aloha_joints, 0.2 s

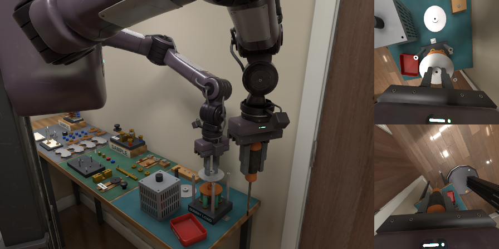R joints 115 53 -127 115 -69 7 -122, 431 -251 333, 0 1 -100, -100 -1 0, 29. L joints 72 13 -103 78 -70 -14 75, 456 25 166, 0 1 -100, 98 19 0, 21. Torso joints 944. Base. Camera 116 -721 647, 30 88 -36, 94 -33 -1
[1.261, 0.232, -1.793, 1.354, -1.221, -0.236, 1.302, 0.19, 2.015, 0.924, -2.216, 2.005, -1.202, 0.120, -2.136, 0.26, 0.944, 0.000, 0.000, 0.000]

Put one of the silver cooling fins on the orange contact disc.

[1.244, 0.229, -1.802, 1.336, -1.198, -0.245, 1.285, 0.00, 2.015, 0.924, -2.216, 2.005, -1.203, 0.121, -2.136, 0.00, 0.945, 0.000, 0.000, 0.000]
